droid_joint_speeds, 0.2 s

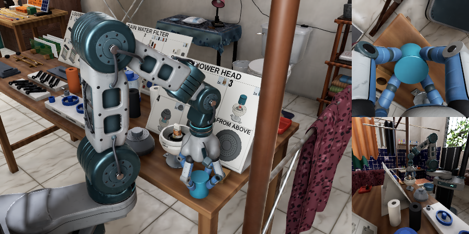R joints 60 -13 -3 137 0 45 -108, 316 -328 832, 0 0 -100, 48 88 0, 50, tips 0 -33 156, 34 0 157, 0 36 157, -34 0 157. Torso joints 494. Base. Camera -381 -410 1446, 84 18 -51, 20 -98 -2

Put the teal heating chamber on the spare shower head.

[0.00, 0.00, -0.01, 0.00, 0.00, 0.02, 0.00, 0.78, 0.000, 0.000, 0.000, 0.000, 0.000, 0.000, 0.000, 0.000, 0.000, 0.000, 0.000, 0.000, 0.000, 0.000, 0.000, 0.00]
